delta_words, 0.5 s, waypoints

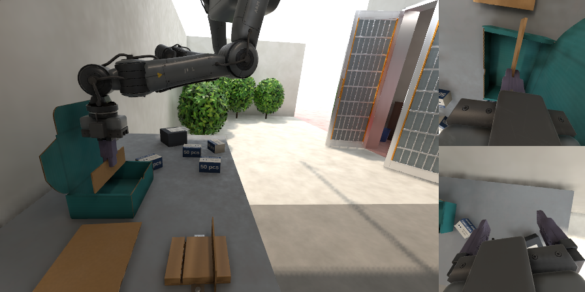R -361 87 1000, -49 85 -20, -37 0 93, 94. L -284 229 510, 0 100 0, -100 0 -6, 2. Base. Camera 362, 1 32 95, 100 -5 0

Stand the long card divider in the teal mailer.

R right 0 L left 10 up 1 away 42 tipaway 0 close 2
